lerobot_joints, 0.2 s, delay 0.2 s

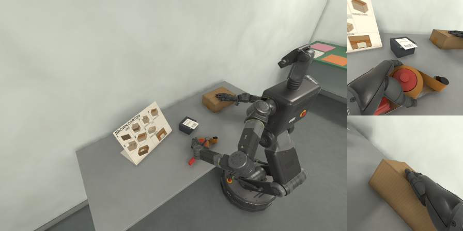R joints 22 20 -47 102 -5 -47 40, 499 -20 851, 39 17 -90, 85 31 43, 28, tips 55 104 74, 27 142 99, 4 153 102, -18 144 98, -40 123 85. L joints 114 126 -145 102 134 -37 -37, 224 434 846, 9 -67 -74, -99 -13 0, 96, tips 16 6 124, 21 -113 120, 4 -110 123, -13 -108 121, -28 -105 102. Torso joints 347. Base. Camera -394 950 1876, 67 -32 -67, -50 -86 -8
{"right_j1.pos": 21.5, "right_j2.pos": 20.4, "right_j3.pos": -47.1, "right_j4.pos": 102.2, "right_j5.pos": -4.9, "right_j6.pos": -47.1, "right_j7.pos": 40.3, "right_grip.pos": 30, "right_thumb_x.pos": 55.4, "right_thumb_y.pos": 104.1, "right_thumb_z.pos": 74.3, "right_index_x.pos": 26.5, "right_index_y.pos": 142.1, "right_index_z.pos": 98.8, "right_middle_x.pos": 4.3, "right_middle_y.pos": 153.1, "right_middle_z.pos": 102.1, "right_ring_x.pos": -17.7, "right_ring_y.pos": 144.3, "right_ring_z.pos": 97.8, "right_little_x.pos": -39.9, "right_little_y.pos": 122.6, "right_little_z.pos": 85.4, "left_j1.pos": 114.1, "left_j2.pos": 125.5, "left_j3.pos": -145.0, "left_j4.pos": 102.3, "left_j5.pos": 134.5, "left_j6.pos": -37.4, "left_j7.pos": -36.9, "left_grip.pos": 100, "left_thumb_x.pos": 16.2, "left_thumb_y.pos": 6.2, "left_thumb_z.pos": 123.6, "left_index_x.pos": 21.0, "left_index_y.pos": -113.0, "left_index_z.pos": 119.8, "left_middle_x.pos": 3.5, "left_middle_y.pos": -110.5, "left_middle_z.pos": 123.1, "left_ring_x.pos": -12.7, "left_ring_y.pos": -107.9, "left_ring_z.pos": 120.8, "left_little_x.pos": -27.7, "left_little_y.pos": -104.6, "left_little_z.pos": 101.8, "t1.pos": 347.1, "forward.pos": 0.0, "left.pos": 0.0, "turn_left.pos": 0.0}

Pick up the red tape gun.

{"right_j1.pos": 21.9, "right_j2.pos": 20.4, "right_j3.pos": -47.4, "right_j4.pos": 101.8, "right_j5.pos": -3.9, "right_j6.pos": -47.8, "right_j7.pos": 39.9, "right_grip.pos": 27, "right_thumb_x.pos": 55.2, "right_thumb_y.pos": 103.9, "right_thumb_z.pos": 74.3, "right_index_x.pos": 26.5, "right_index_y.pos": 141.5, "right_index_z.pos": 98.4, "right_middle_x.pos": 4.5, "right_middle_y.pos": 150.8, "right_middle_z.pos": 104.9, "right_ring_x.pos": -17.7, "right_ring_y.pos": 142.4, "right_ring_z.pos": 99.7, "right_little_x.pos": -39.9, "right_little_y.pos": 123.1, "right_little_z.pos": 85.1, "left_j1.pos": 108.3, "left_j2.pos": 125.6, "left_j3.pos": -137.5, "left_j4.pos": 106.4, "left_j5.pos": 133.9, "left_j6.pos": -37.9, "left_j7.pos": -32.8, "left_grip.pos": 92, "left_thumb_x.pos": 14.8, "left_thumb_y.pos": -13.9, "left_thumb_z.pos": 124.7, "left_index_x.pos": 20.4, "left_index_y.pos": -87.4, "left_index_z.pos": 126.5, "left_middle_x.pos": 4.5, "left_middle_y.pos": -97.5, "left_middle_z.pos": 124.1, "left_ring_x.pos": -11.9, "left_ring_y.pos": -102.8, "left_ring_z.pos": 122.0, "left_little_x.pos": -27.6, "left_little_y.pos": -104.6, "left_little_z.pos": 101.7, "t1.pos": 347.1, "forward.pos": 0.0, "left.pos": 0.0, "turn_left.pos": 0.0}
